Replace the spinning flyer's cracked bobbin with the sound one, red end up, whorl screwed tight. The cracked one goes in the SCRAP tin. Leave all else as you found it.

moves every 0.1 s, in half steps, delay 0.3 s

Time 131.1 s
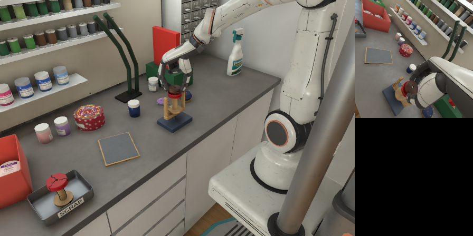C535 R500626480500600498408501540039t520536676i533597678m509596678r486558582l470558574e579517391

R501496497502532499500t503517496r500502499
R503496496500532500500t503518496r500502499
R501498497500532500500
R501498497502532499500t503517496
R500498496502532499500t503516497m499491497
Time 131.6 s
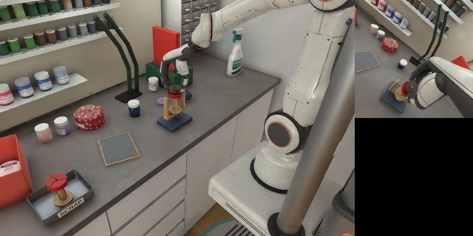C535 R500626480500600499425501566040t520536676i534597678m509597678r486560580l469560572e582517387

R501498497500532500500t503515497
R501498497499532498500i499491498
R501498497501532497500
R501498497502532499500t503514497
R501498497500542500500t502514497m500492497
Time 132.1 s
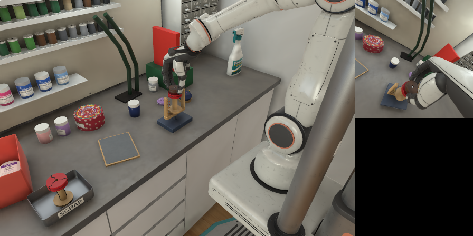C535 R500626480498600499451500587040t521536676i534597678m509597678r486561579l469560572e584517385

R501498497499554498500
R501498497501558497500
R501498497500568500500
R501498497500586500500
R499498498499596498500
